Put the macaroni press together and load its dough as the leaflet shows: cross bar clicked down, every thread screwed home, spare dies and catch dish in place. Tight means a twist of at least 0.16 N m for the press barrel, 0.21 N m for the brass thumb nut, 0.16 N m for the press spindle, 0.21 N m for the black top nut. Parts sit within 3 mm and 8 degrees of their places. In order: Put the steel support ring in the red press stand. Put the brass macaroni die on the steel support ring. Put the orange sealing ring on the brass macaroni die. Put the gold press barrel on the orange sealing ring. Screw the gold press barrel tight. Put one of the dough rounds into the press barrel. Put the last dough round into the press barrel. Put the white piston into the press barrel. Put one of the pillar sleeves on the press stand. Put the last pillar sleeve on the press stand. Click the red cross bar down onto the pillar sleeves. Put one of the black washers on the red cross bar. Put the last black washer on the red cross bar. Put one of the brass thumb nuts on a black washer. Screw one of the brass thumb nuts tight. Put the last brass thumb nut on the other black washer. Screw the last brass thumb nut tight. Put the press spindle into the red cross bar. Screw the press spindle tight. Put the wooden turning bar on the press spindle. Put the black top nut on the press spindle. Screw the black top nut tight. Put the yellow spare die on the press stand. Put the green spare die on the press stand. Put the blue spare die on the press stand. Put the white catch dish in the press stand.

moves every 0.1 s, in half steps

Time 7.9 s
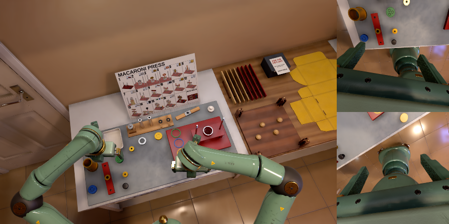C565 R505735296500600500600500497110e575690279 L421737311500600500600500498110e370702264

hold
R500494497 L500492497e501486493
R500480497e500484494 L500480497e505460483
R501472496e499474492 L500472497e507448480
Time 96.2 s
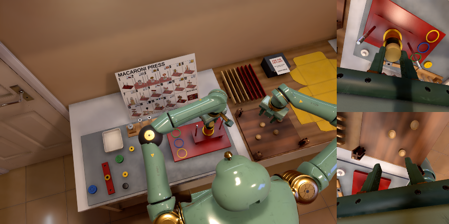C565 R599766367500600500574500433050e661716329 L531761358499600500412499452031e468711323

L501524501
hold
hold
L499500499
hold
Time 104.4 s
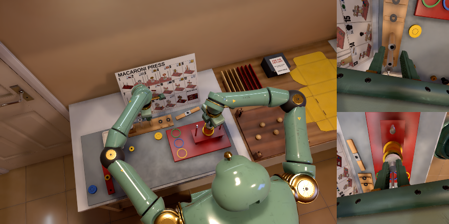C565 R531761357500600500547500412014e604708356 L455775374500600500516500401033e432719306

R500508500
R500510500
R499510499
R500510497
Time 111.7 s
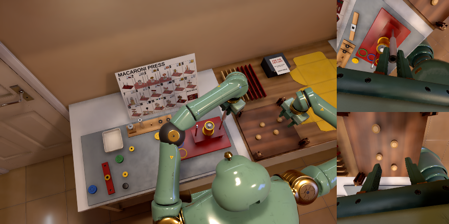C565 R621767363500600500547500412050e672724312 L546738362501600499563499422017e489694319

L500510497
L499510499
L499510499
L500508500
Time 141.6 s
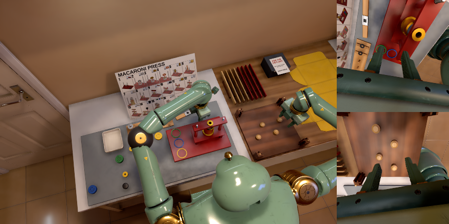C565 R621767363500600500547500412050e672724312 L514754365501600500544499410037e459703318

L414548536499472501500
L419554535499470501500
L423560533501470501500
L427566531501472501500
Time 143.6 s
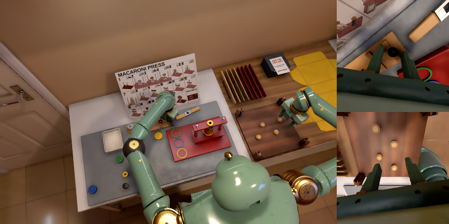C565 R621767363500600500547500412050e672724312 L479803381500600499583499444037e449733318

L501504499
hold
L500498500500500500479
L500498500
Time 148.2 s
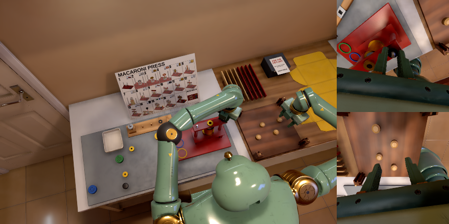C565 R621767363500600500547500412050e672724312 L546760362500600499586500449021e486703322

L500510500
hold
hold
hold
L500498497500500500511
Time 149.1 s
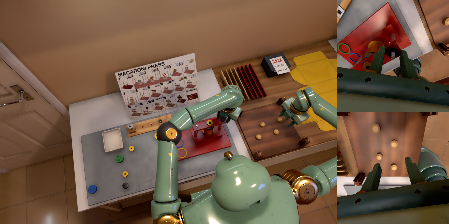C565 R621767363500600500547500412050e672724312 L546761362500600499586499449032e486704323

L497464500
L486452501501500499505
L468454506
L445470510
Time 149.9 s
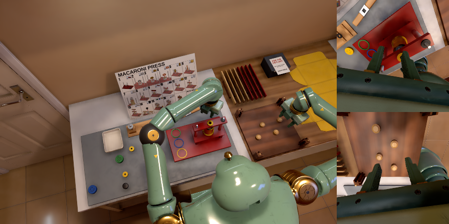C565 R621767363500600500547500412050e672724312 L524754367501600500586499449037e469701320

L409538518
L412542518
L415546518
L416548516
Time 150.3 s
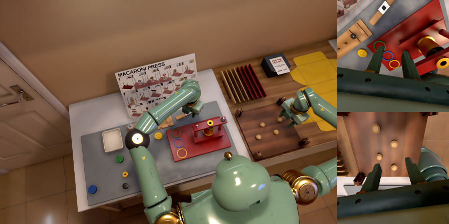C565 R621767363500600500547500412050e672724312 L504763371501600500586499449037e455709318

L417550515501500501500
L417552515
L419554516
L422558516
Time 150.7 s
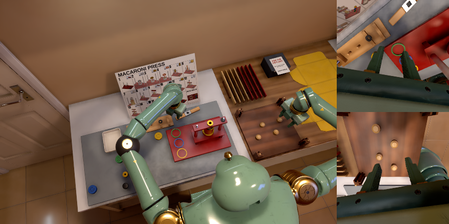C565 R621767363500600500547500412050e672724312 L486775375501600500586499449037e445718315

L424560516
L431562514
L443566511
L458560508
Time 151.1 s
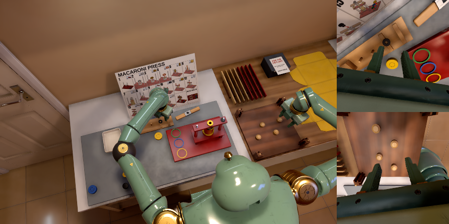C565 R621767363500600500547500412050e672724312 L471790378500600500586499449037e440728313

L478548504
L492530501
L499512499
hold
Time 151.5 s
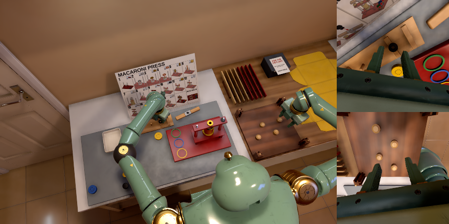C565 R621767363500600500547500412050e672724312 L467797378500600500586500449037e440732313

hold
L501514501
L501526501
L501526499499500501500
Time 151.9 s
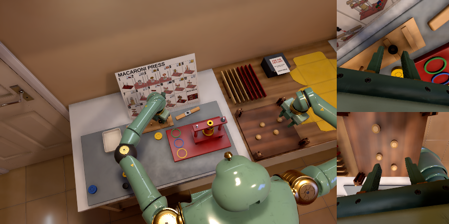C565 R621767363500600500547500412050e672724312 L468800379500600500586500449037e441734313

L501520499
hold
L500502500
hold
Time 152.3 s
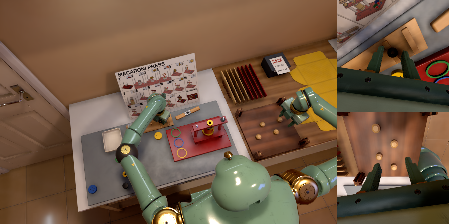C565 R621767363500600500547500412050e672724312 L468803379500600499586500449037e442736313

L501500499500500500479
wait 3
L499498499500500500494
hold
hold
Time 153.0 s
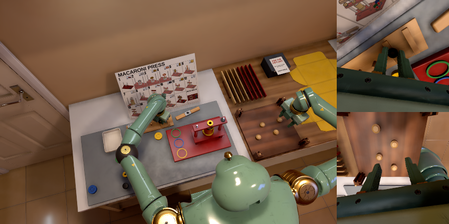C565 R621767363500600500547500412050e672724312 L468803379500600499586500449021e441736313

hold
L501476499
L504450498
L512430492
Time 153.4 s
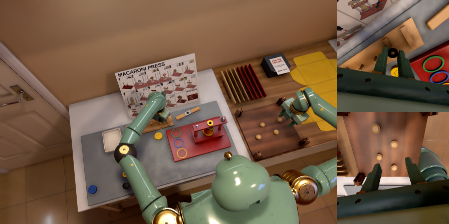C565 R621767363500600500547500412050e672724312 L468796378500600500586500449021e441733313

L523418486e494446495
L537414479e498440496
L548418473
L555426468
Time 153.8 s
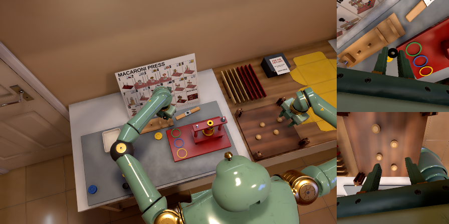C565 R621767363500600500547500412050e672724312 L477778374499600500586501449021e440721312

L559430467499500499500
L563434465
L569436462
L570440460
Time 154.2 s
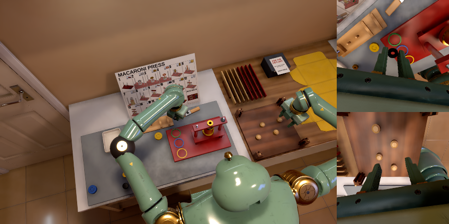C565 R621767363500600500547500412050e672724312 L491763366500600500586500449021e443710312

L573444460
L576448460
L574452459
L569464462
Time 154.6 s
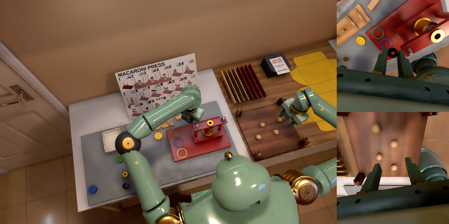C565 R621767363500600500547500412050e672724312 L508752357500600500586500449021e450700313

L559478467
L540500479
L521518489
L507516495
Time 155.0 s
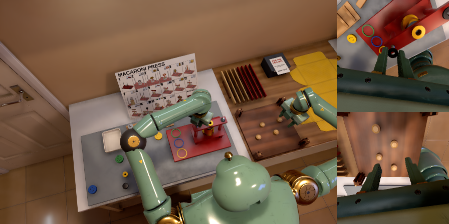C565 R621767363500600500547500412050e672724312 L515753353500600500586500449021e455697314

hold
L499500499
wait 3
L501502499
L500504497
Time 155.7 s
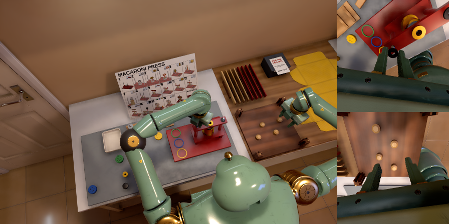C565 R621767363500600500547500412050e672724312 L515754353500600500586500449021e455698314

L499508499
L499510499
L500510500
L500510500
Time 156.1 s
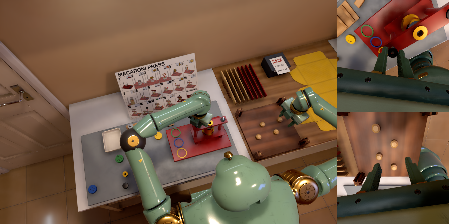C565 R621767363500600500547500412050e672724312 L515756353500600500586500449021e454699315

L501510499
L500510497
L499510499
L500510500
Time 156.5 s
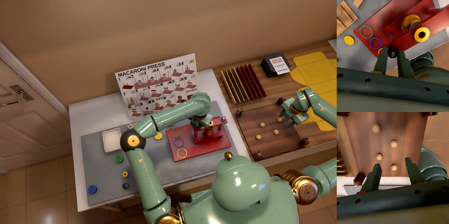C565 R621767363500600500547500412050e672724312 L515758353500600500586500449021e454701315

L500510500
L501510499
L500506497
L499502499
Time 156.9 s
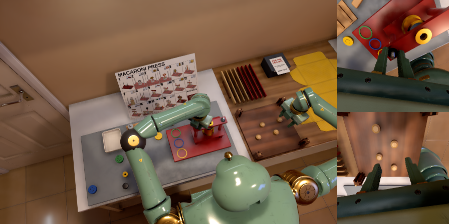C565 R621767363500600500547500412050e672724312 L515761353500600500586500449021e454702316

L500500500
hold
hold
L500500497500500500511
hold
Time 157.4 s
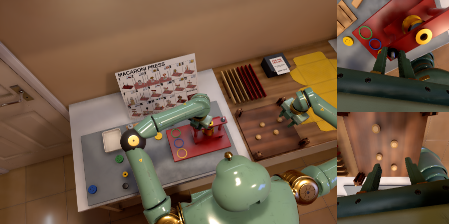C565 R621767363500600500547500412050e672724312 L515761353500600500586500449032e454702316

L500498500
L500498500
L497486497
L494464495
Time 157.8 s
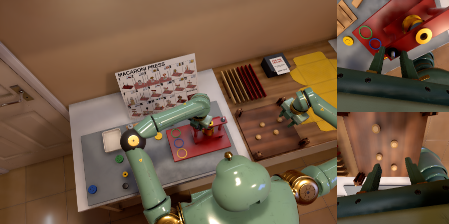C565 R621767363500600500547500412050e672724312 L515760353500600500586500449032e454701315

L482454484500500500510
L464462471
L442482460
L424502454500500500500
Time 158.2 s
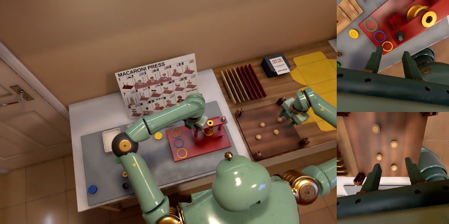C565 R621767363500600500547500412050e672724312 L507752348500600500586500449042e446697309

L414520456
L411532459
L410540463
L409544470
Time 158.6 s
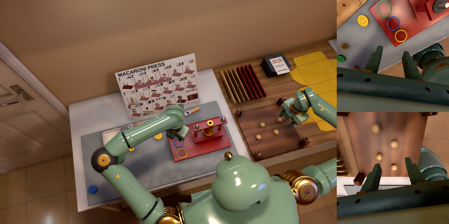C565 R621767363500600500547500412050e672724312 L488759339500600501586500449042e429702297

L409548476
L410548481
L411550486
L412552491
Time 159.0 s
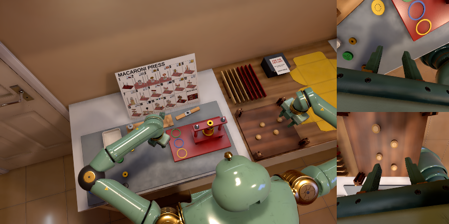C565 R621767363500600500547500412050e672724312 L468770335500600500586500449042e416712284

L410554496
L411554501
L414554507
L416556511
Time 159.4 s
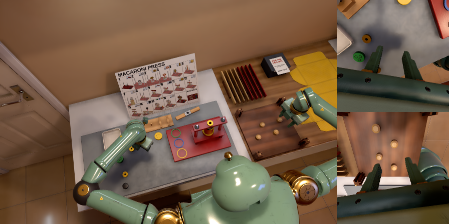C565 R621767363500600500547500412050e672724312 L448782335500600500586500449042e411722274

L420558515
L427556519
L443550519
L464544514
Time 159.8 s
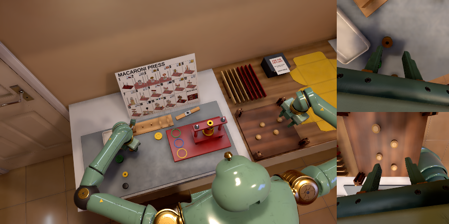C565 R621767363500600500547500412050e672724312 L432794338500600499586499449042e410728271

L483530507
hold
hold
L501498501
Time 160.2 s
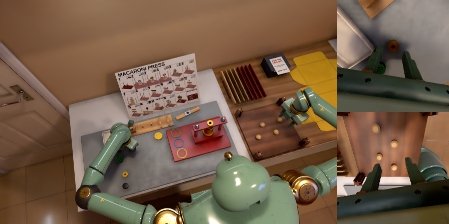C565 R621767363500600500547500412050e672724312 L430798339500600500586500449042e410730272

hold
L501510501
L503528503
L503538503
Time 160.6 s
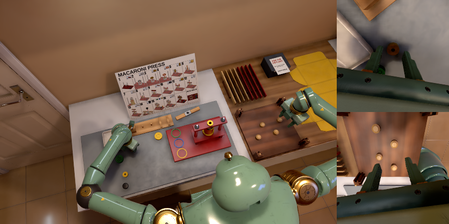C565 R621767363500600500547500412050e672724312 L430802340500600500586500449042e410731273

L501534501
L500522500
hold
hold
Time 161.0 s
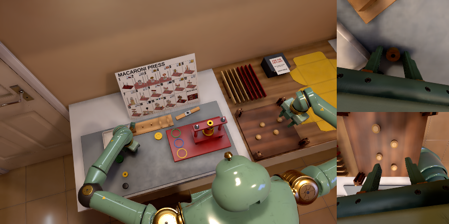C565 R621767363500600500547500412050e672724312 L430807340500600500586500449042e411734274

L500498500500500500473
hold
hold
hold
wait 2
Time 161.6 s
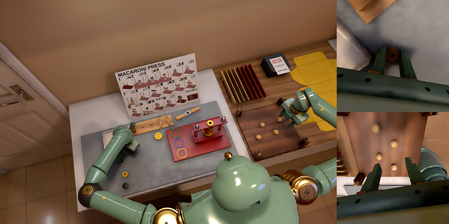C565 R621767363500600500547500412050e672724312 L430807340500600499586500449026e411733274

L506474502
L515448508
L537438522
L560436535
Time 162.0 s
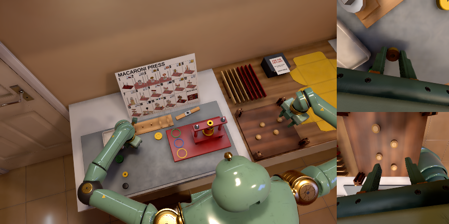C565 R621767363500600500547500412050e672724312 L436796344500600500586500449026e411730276

L575438542
L582444540
L586448539
L587452537
